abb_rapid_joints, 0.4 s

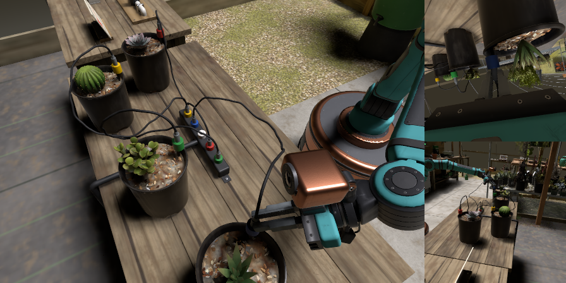R joints -30 26 76 -68 54 87, 982 331 233, 82 -40 -42, 44 90 0, 12. Camera 1134 459 685, -27 -57 -78, -90 44 -1
MoveAbsJ [-29.6,25.7,75.6,-68.1,53.9,86.8], vmax, fine, tool0;
g_MoveTo 11.8;

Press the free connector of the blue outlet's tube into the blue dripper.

MoveAbsJ [-29.7,25.7,75.7,-68.7,54.1,87.2], vmax, fine, tool0;
g_MoveTo 27.8;
